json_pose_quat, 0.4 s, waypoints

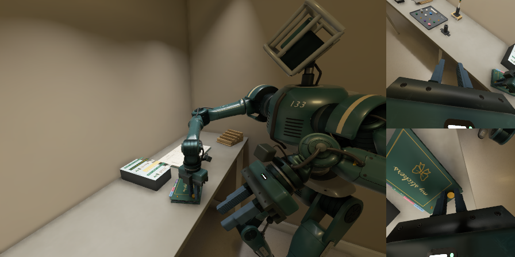R 468 -47 33, 0 -1 -100, -62 79 0, 18. L 484 272 232, 79 -16 -60, -19 -98 1, 30. Base. Camera 610 525 510, -24 -92 -31, -96 27 -5
{"right": {"position": [0.468, -0.047, 0.033], "rotation": [0.003, 0.326, -0.945, 0.003], "gripper": 0.018}, "left": {"position": [0.484, 0.272, 0.232], "rotation": [0.046, 0.889, -0.082, 0.447], "gripper": 0.030}, "base": [0.000, 0.000, 0.000]}

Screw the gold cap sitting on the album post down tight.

{"right": {"position": [0.468, -0.047, 0.029], "rotation": [0.001, -0.046, -0.999, 0.001], "gripper": 0.000}}
